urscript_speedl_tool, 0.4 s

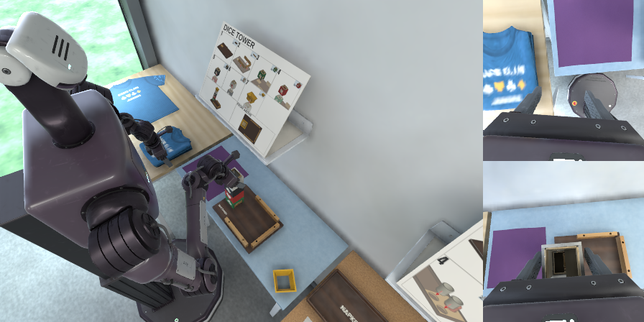R -32 881 564, 40 86 32, 63 1 -78, 78. L -359 945 721, 18 98 10, 47 0 -88, 82. Base. Camera 1089, -1 80 59, 100 1 0

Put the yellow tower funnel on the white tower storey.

speedl(in_tool([0.049, 0.008, -0.083, 0.00, 0.01, 0.00]), a=5) # right
rq_move(23) # right
speedl(in_tool([0.000, 0.000, 0.000, 0.00, 0.00, 0.00]), a=5) # left
rq_move(64) # left
set_base([0.000, 0.000, 0.000])
